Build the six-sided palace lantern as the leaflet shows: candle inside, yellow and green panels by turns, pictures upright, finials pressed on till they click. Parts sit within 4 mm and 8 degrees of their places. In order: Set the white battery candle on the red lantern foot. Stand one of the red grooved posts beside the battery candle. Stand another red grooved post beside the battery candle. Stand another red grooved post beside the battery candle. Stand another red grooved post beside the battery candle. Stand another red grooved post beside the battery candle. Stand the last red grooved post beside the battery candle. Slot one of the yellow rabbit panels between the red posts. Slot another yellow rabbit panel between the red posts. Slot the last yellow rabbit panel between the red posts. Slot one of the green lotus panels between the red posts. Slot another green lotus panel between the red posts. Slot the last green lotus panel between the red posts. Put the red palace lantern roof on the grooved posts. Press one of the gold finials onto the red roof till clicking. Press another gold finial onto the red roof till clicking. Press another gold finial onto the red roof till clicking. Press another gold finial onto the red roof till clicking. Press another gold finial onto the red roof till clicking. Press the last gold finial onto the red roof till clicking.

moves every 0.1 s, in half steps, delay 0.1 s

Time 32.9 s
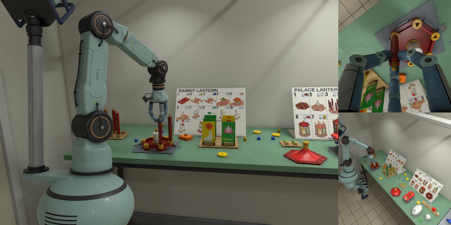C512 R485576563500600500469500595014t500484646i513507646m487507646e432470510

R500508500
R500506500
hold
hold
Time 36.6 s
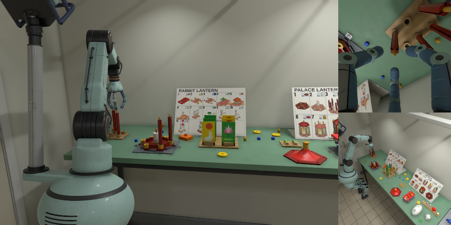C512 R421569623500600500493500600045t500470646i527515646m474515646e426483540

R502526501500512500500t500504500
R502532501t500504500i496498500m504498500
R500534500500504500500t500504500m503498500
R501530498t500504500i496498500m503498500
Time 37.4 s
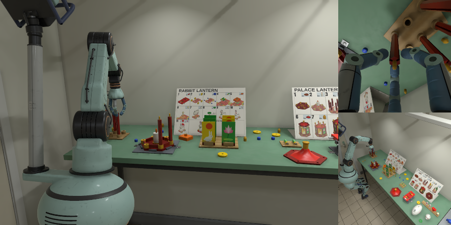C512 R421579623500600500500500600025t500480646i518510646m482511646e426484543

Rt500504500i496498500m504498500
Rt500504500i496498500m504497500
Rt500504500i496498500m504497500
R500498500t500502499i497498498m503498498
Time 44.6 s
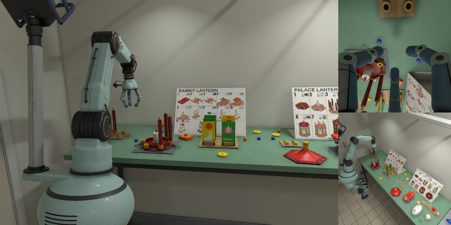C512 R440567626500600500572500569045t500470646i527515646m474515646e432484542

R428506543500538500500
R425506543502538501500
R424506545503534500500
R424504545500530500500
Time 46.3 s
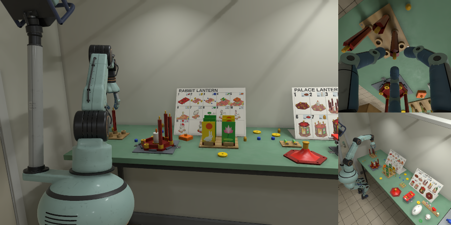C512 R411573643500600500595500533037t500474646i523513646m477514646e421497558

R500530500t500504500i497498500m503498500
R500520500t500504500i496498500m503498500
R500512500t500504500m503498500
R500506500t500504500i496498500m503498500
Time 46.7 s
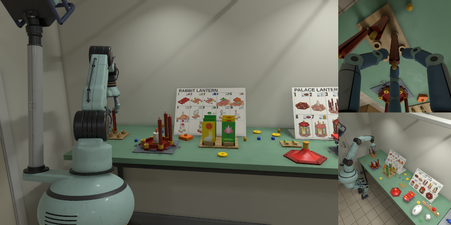C512 R411579643500600500595500533028t500479646i519511646m480511646e421498559

Rt500504500i496498500m503498500
Rt500504500i496498500m504498500
Rt500504500i496498500
Rt500504500i496498500m504498500
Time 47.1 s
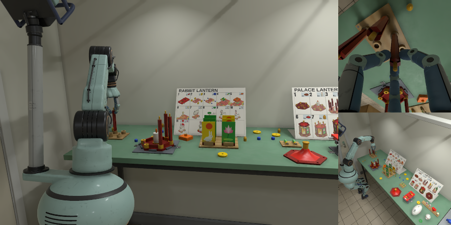C512 R411579643500600500595500533019t500484646i515509646m484509646e421498559

R500498500t500499500i500499500m504498500
R500488500t500503499i496497498m504498498
R501474498t500507496i491495495m508495495
R504450495500498500500t500511495i487493493m511494494
R509434489m510494494
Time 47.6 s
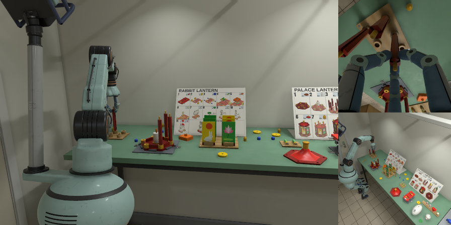C512 R411575643500600500594500533015t500486646i513508646m486508646e421497558

R523444470500494500500t500509496
R538462448500492500500
R553480430500488500500
R561492419500486500500
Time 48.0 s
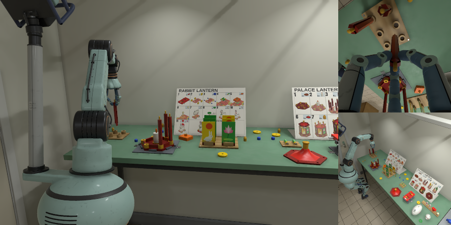C512 R416565637500600500593500536014t500486646i513508646m486508646e424490551

R566498412498484499500
R565500414497482500500
R565500414497482500500
R565498414498482499500
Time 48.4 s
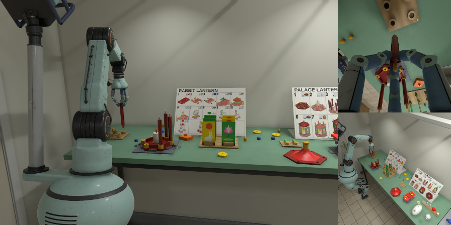C512 R430564618500600501588500547014t500486646i513508646m486508646e429479534

R565498414498480499500
R566498412498480499500
R565500414498480499500
R565500414498482499500
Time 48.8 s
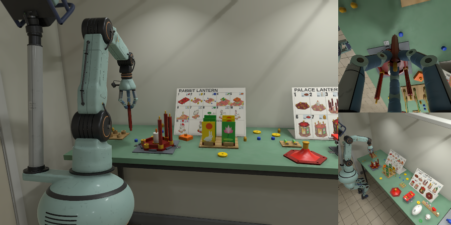C512 R444564599500600501580500560014t500486646i513508646m486508646e431473518

R565500414498484499500
R564502415498484499500
R558510423498486499500
R552518431497490500500
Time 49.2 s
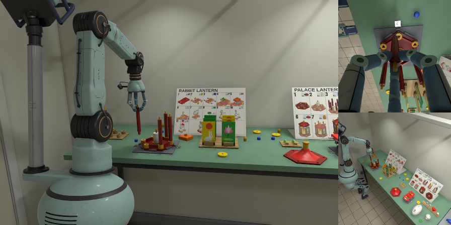C512 R458565580500600501572499570014t500486646i513508646m486508646e428469505

R541522448497494500500
R529520467498496499500i489492494
R516514482
R507506491
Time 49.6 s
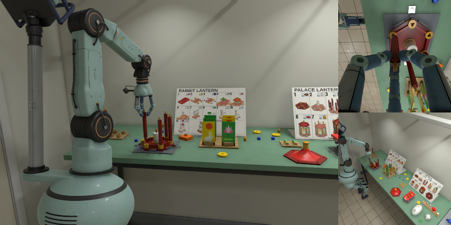C512 R466569568499600500568500574014t500486646i513508646m486508646e425469502

R502502497
hold
hold
hold
R499502502
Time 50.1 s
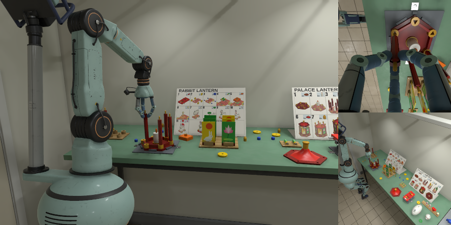C512 R467570567500600500567500574014t500486646i513508646m486508646e425469502

R497504500
R494506501
R494506501
R496506502
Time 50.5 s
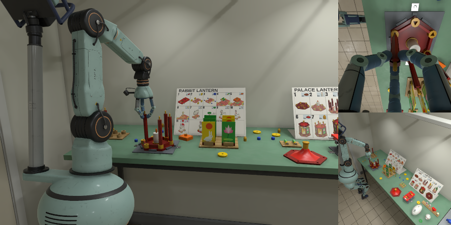C512 R467571567500600500567500574014t500486646i513508646m486508646e425469502

R497506500
R498508499
R500508500
R500508500
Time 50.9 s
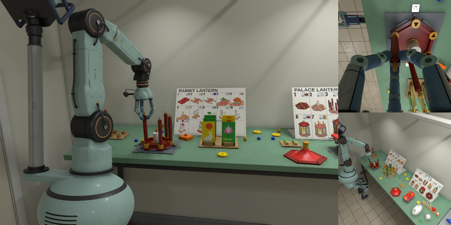C512 R466572567500600500567500574014t500486646i513508646m486508646e426469502

R500510500
R500510500
R500508500
R500508500i489492493m509494495
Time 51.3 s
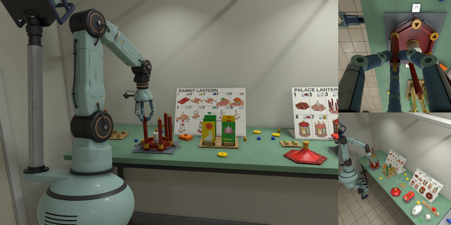C512 R466575567500600500568500574014t500486646i513508646m486508646e426469503

R500510500
R500510500
R500510500
R500508500
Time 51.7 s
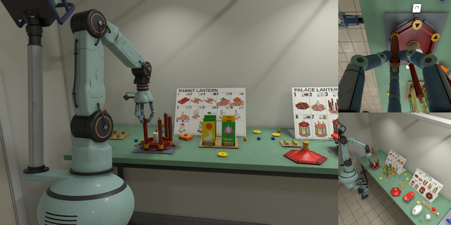C512 R466577567500600500568500574014t500486646i513508646m486508646e427469504

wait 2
Rt500507497i492494496m507496497
Rt500502499i497498499m502499499
Rt500499500i501501500m499501500
Rt500497500i503501500m497501500
Rt500495500i504502500m496502500
R500498500t500484500i513507500m487507500
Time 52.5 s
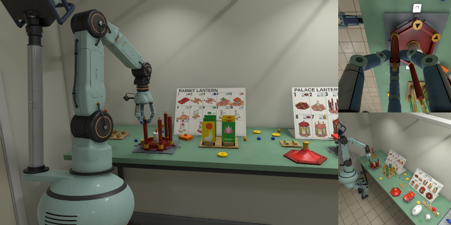C512 R466577567500600500567500574018t500484646i514509646m484509646e427469505

R500488500t500487500i511506500m490506500
R499474502m494504501
R495454503m498502501
R487438510
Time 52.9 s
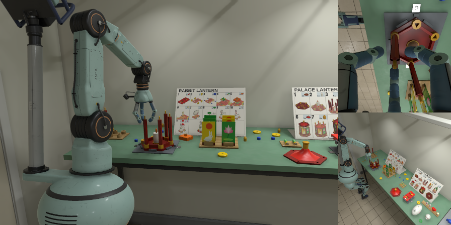C512 R466575568500600500567500574043t500470646i525514646m474514646e426469504

R469446527
R450468545
R433488559
R424502565
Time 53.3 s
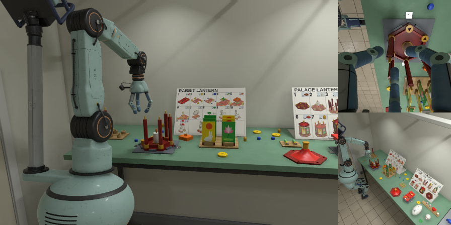C512 R459564573500600500568500574045t500470646i526515646m474515647e426469500

R418508568
R418508568
R418506568
R420506569
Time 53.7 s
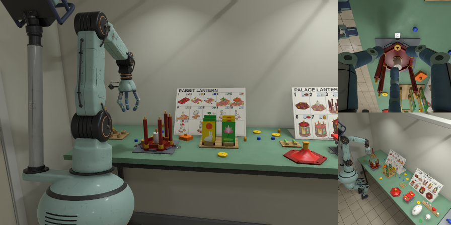C512 R442564588501600499568500574045t500470646i526515646m474515647e429470509

R417508570
R417510570
R417508570
R416508571
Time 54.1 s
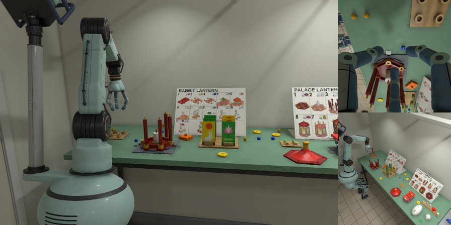C512 R425566603500600499568500574045t500470646i526515646m474515647e428474522

R416508571
R420510569
R427510564
R434508558
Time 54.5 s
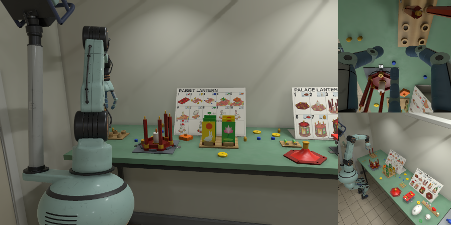C512 R407567618500600499568500574045t500470646i526515646m474515647e423480537

R448506543
R465506528
R481504518
R490502510
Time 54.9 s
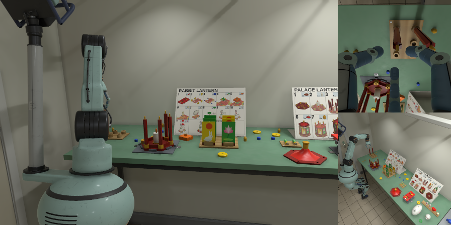C512 R395568629500600500568500574045t500470646i526515646m474515647e417488547

hold
hold
hold
R500508500500502500500t500505500i496498500m505497500
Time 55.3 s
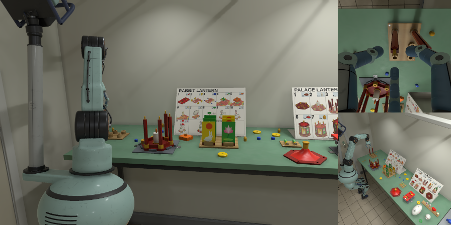C512 R394569629500600500568500574045t500470646i526515646m474515647e417488548

R500518500501504498500
R500528500t500505500i496498500m505497500
R500532500500502500500t500505500i496498500m505497500
R500534500t500504500i496498500m505497500
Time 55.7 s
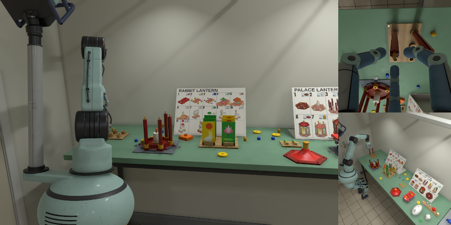C512 R394574629500600500569500572033t500476646i522513646m479512647e416489549

R500530500t500505500i496498500m505497499
R501522498t500505500i496498500m505497499
R500512500t500505500i496498500m505497500
R500506500t500505500i496498500
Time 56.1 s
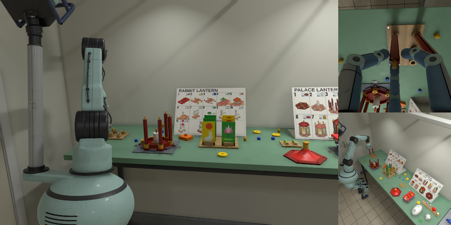C512 R394579629500600500569500572022t500481646i518511646m485509646e416490550

Rt500505500i496498500m504498500
Rt500505500i496498500m505497500
Rt500502499i497498499m504498498
Rt500505497i493495496m508495495
R500500500t500509495i488493493m512493492
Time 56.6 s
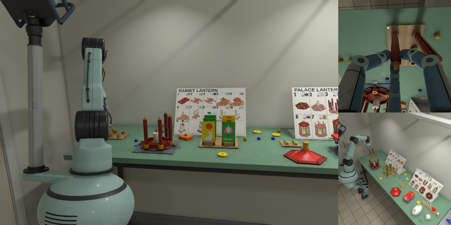C512 R394579629500600500569500572016t500485647i516509647m487508648e416490550

R500488500t500509495
R500472500
R504448498
R514432496
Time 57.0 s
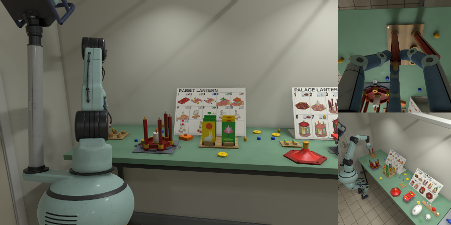C512 R394576629500600500569500572014t500486646i515508646m488507646e416489549

R540442485
R565466475
R589484468
R600494464
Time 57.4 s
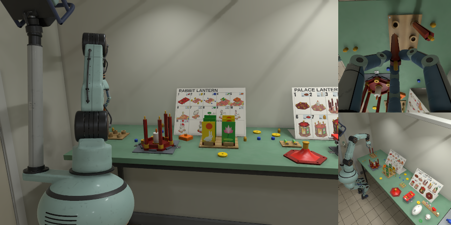C512 R404565625500600501569500572014t500486646i515508646m488507646e422483541

R602498463498498499500
R605500460
R606500462
R604498462
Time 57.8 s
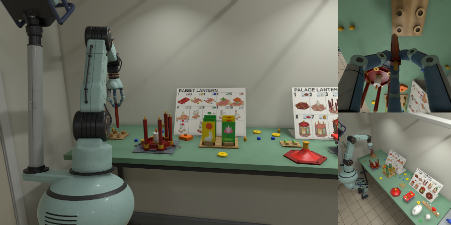C512 R424564618500600500569500573014t500486646i515508646m488507646e428479534

R602498463500498500500
R602500463
R604502462
R601502462
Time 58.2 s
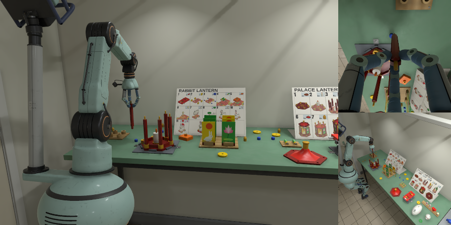C512 R447564609499600501568500573014t500486646i515508646m488507646e432476528

R596510466
R585518470
R563522478
R542522485500498497500
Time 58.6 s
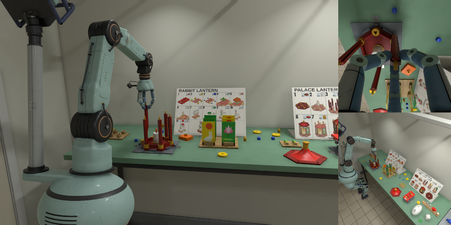C512 R468566601499600500568500573014t500486646i514508646m488507646e436476526

R523514490
R511508496
hold
hold
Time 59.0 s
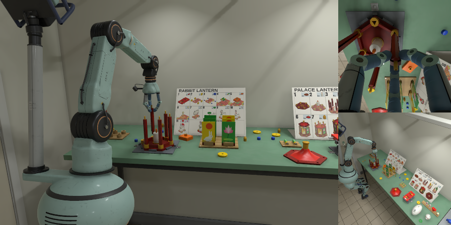C512 R474570599500600500567500574014t500486646i514508646m488507646e438476526

hold
R500502500
R500506500
R498508499
R497510500
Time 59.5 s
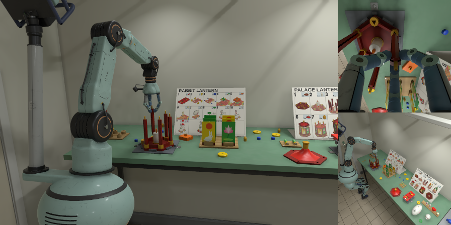C512 R474571599500600500567500574014t500486646i514508646m488507646e438476527

R499510502
R502508501
R500508500
R500510500
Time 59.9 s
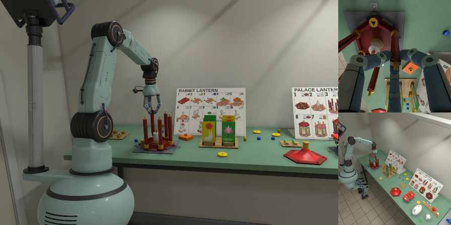C512 R474573599500600500567500574014t500486646i514508646m488507646e438477527

R500510500
R500510500
R500508500
R500508500
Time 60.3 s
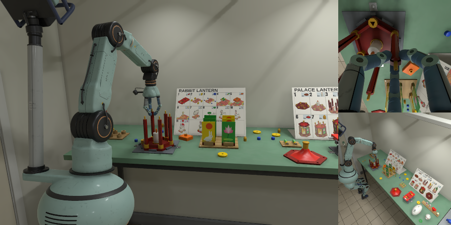C512 R474575599500600500567500574014t500486646i514508646m488507646e439477528

R500510500
R500510500
R500506500
hold
